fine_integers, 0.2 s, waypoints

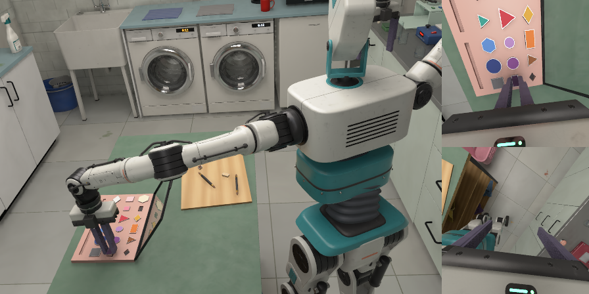R 315 -307 392, 0 0 -100, 0 -100 0, 128. L 167 754 28, -9 -7 -99, -42 -90 10, 17. Base. Camera -816 691 963, 79 -27 -55, -37 -92 -8
31470,-30729,39156,-31412,-4,1,12800,16682,75421,2792,29790,-6650,-1182,1729,0,0,0

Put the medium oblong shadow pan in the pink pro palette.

31460,-30734,39158,-31411,-4,0,12800,16676,75386,2688,30190,-6735,-713,0,2,4,3
